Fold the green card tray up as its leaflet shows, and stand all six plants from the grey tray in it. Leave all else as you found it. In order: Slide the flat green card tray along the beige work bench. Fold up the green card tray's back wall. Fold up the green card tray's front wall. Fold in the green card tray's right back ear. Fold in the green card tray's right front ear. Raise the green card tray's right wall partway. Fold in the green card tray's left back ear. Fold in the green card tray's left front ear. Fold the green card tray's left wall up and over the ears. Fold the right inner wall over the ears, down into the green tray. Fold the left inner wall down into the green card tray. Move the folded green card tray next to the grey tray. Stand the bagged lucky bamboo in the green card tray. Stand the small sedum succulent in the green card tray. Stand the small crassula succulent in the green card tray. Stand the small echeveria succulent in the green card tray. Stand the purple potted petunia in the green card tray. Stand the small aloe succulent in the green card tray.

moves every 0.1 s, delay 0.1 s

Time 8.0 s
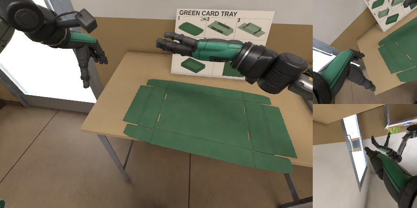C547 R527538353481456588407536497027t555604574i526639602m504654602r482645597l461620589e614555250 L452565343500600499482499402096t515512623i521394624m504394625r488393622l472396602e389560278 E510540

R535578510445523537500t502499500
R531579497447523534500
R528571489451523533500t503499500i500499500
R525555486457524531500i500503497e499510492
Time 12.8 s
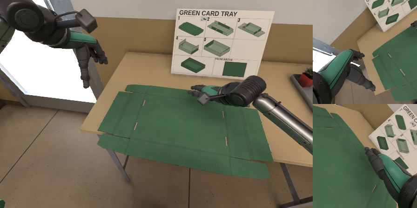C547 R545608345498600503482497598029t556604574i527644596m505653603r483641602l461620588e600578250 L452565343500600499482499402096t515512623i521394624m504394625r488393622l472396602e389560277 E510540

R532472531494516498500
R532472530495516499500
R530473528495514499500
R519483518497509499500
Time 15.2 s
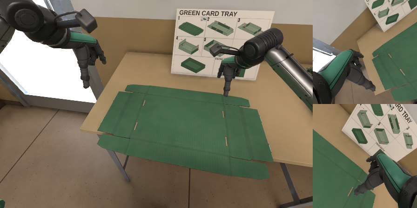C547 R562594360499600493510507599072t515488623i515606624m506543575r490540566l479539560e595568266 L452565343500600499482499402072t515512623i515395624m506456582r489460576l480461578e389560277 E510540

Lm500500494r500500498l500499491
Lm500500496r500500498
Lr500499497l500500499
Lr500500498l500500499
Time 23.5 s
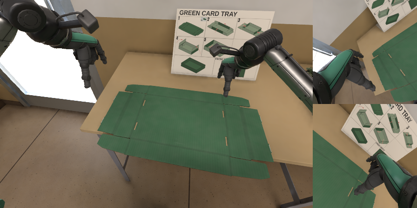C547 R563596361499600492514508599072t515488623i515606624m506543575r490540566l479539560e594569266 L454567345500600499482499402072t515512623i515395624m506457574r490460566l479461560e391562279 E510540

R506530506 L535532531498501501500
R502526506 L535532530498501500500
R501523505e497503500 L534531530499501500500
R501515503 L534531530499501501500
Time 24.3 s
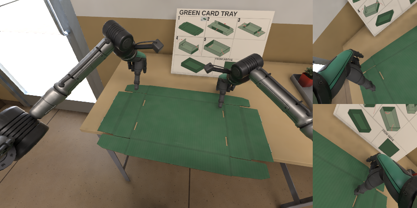C547 R565614364498599489522511597071t515488623i515606624m506543575r490540566l479539560e591572265 L481593368498600491479491403072t515512623i515395624m506457574r490460566l479461560e420570296 E510540

L519533520500500500500
L511532515
R500500500 L505531511
R500504500 L501524506
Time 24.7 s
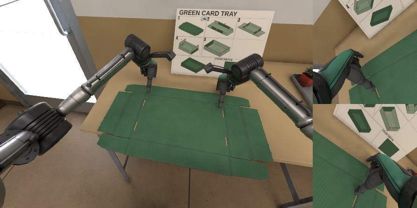C547 R565614363498599489522511597071t515488623i515606624m506543575r490540566l479539560e591572265 L491607378498599489479489403072t515512623i515395624m506457574r490460566l479461560e432572298 E510540

R499509500 L500516502
R499511500 L501511500
R500510500 L500510499
R500510499 L500507500
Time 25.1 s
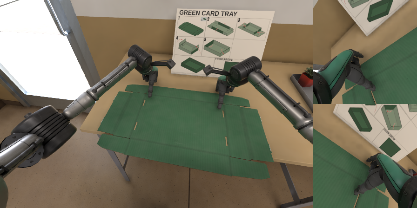C547 R565616364498599490522510597071t515488623i514605624m506543575r490540566l479539560e590573265 L492617380498599490479489403072t515512623i515395624m506457574r490460566l479461560e433574298 E510540

hold
Ri502500500
hold
Ri503500500
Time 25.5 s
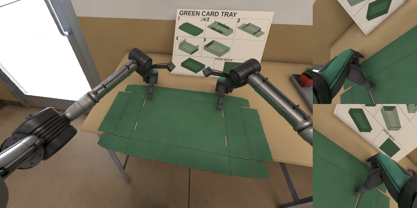C547 R565617364498600492522508597071t515488623i514605624m506543575r490540566l479539560e591574265 L492619381498599490479490403072t515512623i515395624m506457574r490460566l479461560e434574298 E510540

R501508499i503501500
L500501502
Ri503502500 L500502503
hold
hold
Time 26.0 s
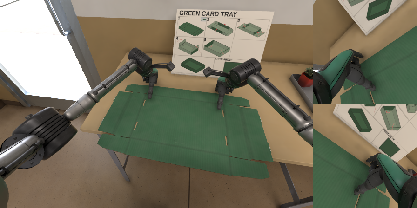C547 R566617364499600493522508597071t515488623i515605624m506543575r490540566l479539560e591574265 L492619381498600490479490403072t515512623i515395624m506457574r490460566l479461560e434574298 E510540

hold
Li501499499
Ri503500500
hold
hold
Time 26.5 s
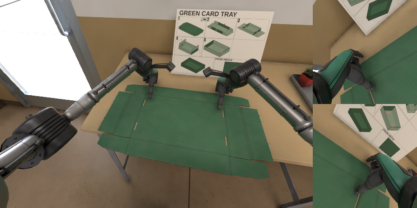C547 R566617364499600493522508597072t515488623i515606623m506543575r490540566l479539560e591574265 L492619381498600490479490403072t515512623i516394623m506457574r490460566l479461560e434574298 E510540

Li500502501
Li500505502
Li500506502
Ri503499501 Li500508502
Li500508502
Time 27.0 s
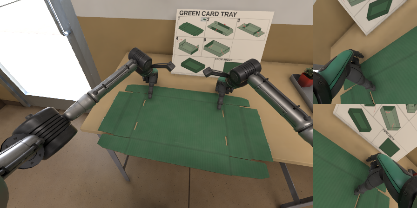C547 R566617364499600493522507597072t515488623i515606623m506543575r490540566l479539560e591574265 L492619381498600490479490403071t515512623i515396624m506457574r490460566l479461560e434574298 E510540

Li500508502
Li501508502
Li501508502
Ri503499500
Li500507502
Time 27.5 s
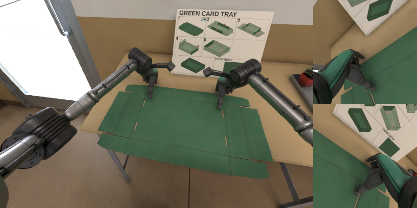C547 R566617364499600493522507597072t515488623i515606624m506543575r490540566l479539560e591574265 L492618381498600491479491403069t515512623i515401625m506457574r490460566l479461560e434574298 E510540

hold
Ri503498501
Ri503496502 Li500505501
Ri503494502 Li500504500
Ri503493502 Li501503500
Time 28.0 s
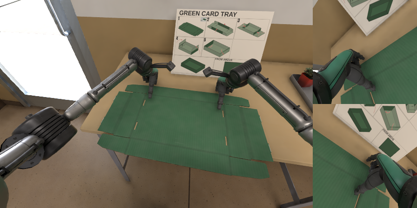C547 R566617364499600493522507597072t515488623i516606623m506543575r490540566l479539560e591574265 L492618381498600491479491403067t515512623i515404626m506457574r490460566l479461560e434574298 E510540

Ri502491503 Li501502500
Ri502490503 L500503500
Ri502489503
Ri502487503
R499507497i502487504 L500503499
R499503491 L500502493i500503501
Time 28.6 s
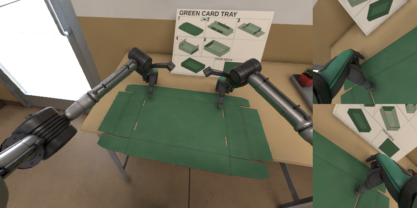C547 R566616365499600493522507597071t515488623i516604624m506543575r490540566l479539560e591574265 L492618381498600491479491403067t515512623i516403626m506457574r490460566l479461560e433574298 E510540

R499499487t500504501i500491503 L499501489t500497501i500501501
R499498488495500501500t500503501i499494502m500500499 L499501488497500501500
R498499492494499501500t500507502i498491501m500500498r500501499l500500498 L499500490495500501500t500491502i500510501m500500498r500500498l500500498
R497500494494499501500i499493501m500500497r500501498 L498500492495499501500t500481504i500521502m500500497r500500497l501500497
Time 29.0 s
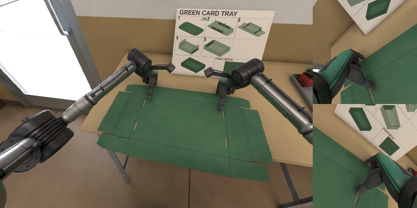C547 R565615361498600490522510597065t515490624i516599626m506543575r490540566l479539560e593574263 L491618377498599490479490403067t515510624i515401626m506457574r490460566l479461560e431575296 E510540

R497501495495499501500t500505501i500494500m501500497r500500497l500500497 L498501493495499501500t500485503i500519501m500500497r500500497
R498501495496499501500t500504501i500498500r500500498 L498503493t500492502i500512500m500500497r500500497l501499497
R499500497t500503501i500497500m500500498r500500498 L499502495497500501500t500505499i500500499m500500497r500500497
R500496501498500500500t500504501i501497500l500501499 L499497500r500499498l500499499
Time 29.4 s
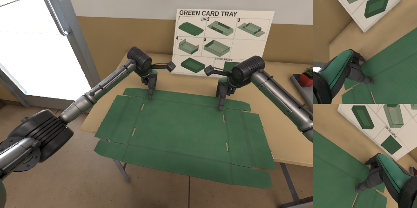C547 R564615358497599485520516597055t515496625i515590628m507543571r490540563l479539557e592573264 L491617374497599485480485403043t515494627i515417627m506456571r490460563l479461557e431575296 E510540

R500490500499498500500t499500500i500502499m500500498r500501499 L502492504t500504499i501499499
R497485489500493500500t500499500i500504499 L509488505497500500500t500499500i501502500r500499500
R494484474501487500500t500501500i500504499l501500499 L516489503496500501500t500495500i500504499
R492489459501480500500t500494498i500514497m500500502r500499502l501499502 L523494501495500501500t500505498i500497494m500500505r500501505l500501504
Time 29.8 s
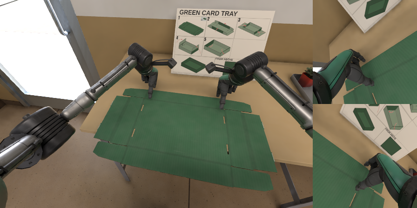C547 R564611356498599483516517597051t515498626i515585628m506543569r490541562l478540556e594572263 L492615375496598482480482404049t515500626i516416626m506456569r490459561l479460555e434573297 E510540

R490495450502475501500t500500499i500511497m500500505r500499504l501499504 L526499501494500501500t500501498i500502486
R488498447502473501500t500505499i500505497e531497461 L526501502494500502500t500498497i501505483
R487499446501473501500t500509497i500499498l500500502 L526501503494500502500t500491492i501508487m500500502
R487502446501473501500t500510493 L526501502494500501500t500488486i500502494
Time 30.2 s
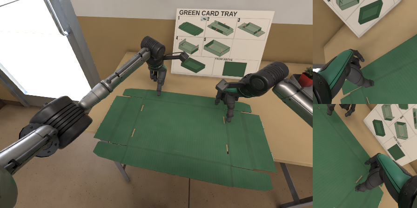C547 R559608338503599487483513598054t515498625i515592627m507543573r490540565l479539559e605573249 L502614376495596473480473406046t515499624i516420613m506457573r490460566l479461559e445568302 E510540

R486504447501474502500t500510487i500495491 L523501501495500501500t500489484i500502499
R484507447500475502500t501511485i500490484 L513500501t500490490
R483509446500476501500i500490483 Lt500496503i501507499m500500498r500499499l500500499
R482511446500476501500t501505493i501492489 Lt500501501i500501500m500499500r499500500l500500501
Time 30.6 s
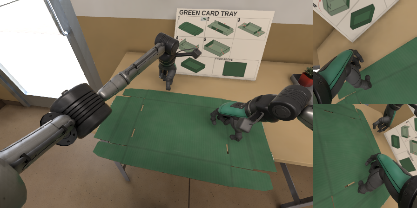C547 R553609316506599491448511585035t516512613i516583618m507543574r490540566l479539560e614569234 L511614376493594466481465408029t516484609i516424608m506457574r490460566l479461559e457562303 E510540

R482511447500476502500t500503497i501497496 Lt500500498i500501499l500500501
R483512447500476502500t500504499i500500501 Lt500494494i500504498m500500498r500500499l500500499
R485510453500479502500t500501500i500499500 Lt500500496i500498500m500501500r500500501l501500500
R491506473500487501500 Lt500501499
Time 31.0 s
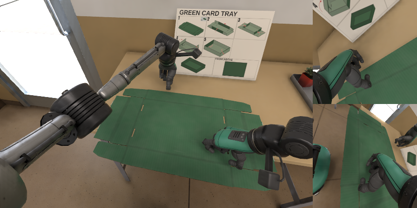C547 R546614293508600494422510562026t516518606i516576608m507543574r490540566l479539560e620562222 L511614376493594467481466408025t516482608i517428607m506456574r490460566l478461560e457562303 E510540

R497502491 Lt500501499m500500502r500500501
hold
hold
hold
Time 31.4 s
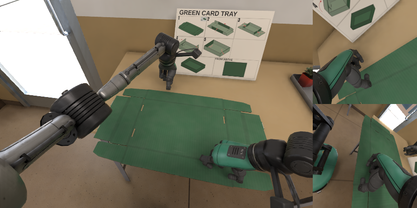C547 R543616286508600495415509552026t517518607i516575608m507543574r490540566l479539560e621560219 L511614376493594467481466408026t516481606i517425607m506457574r490460566l479461560e457562303 E510540

hold
L500499498
L500499498
hold
hold
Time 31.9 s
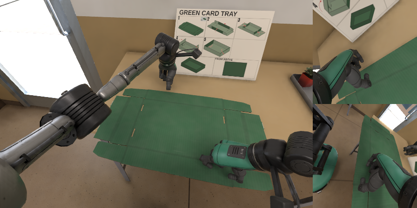C547 R543616286508600495415509552026t517518607i516575608m507543574r490540566l479539560e621560219 L511614376493594467481466408026t516481606i517425607m506456575r490460566l479461560e457562303 E510540

R497508498500501500500 L500507499500501500500
R495515497500502500500 L500514499
R496515497 L500515499500501500500
R498511498 L500511499
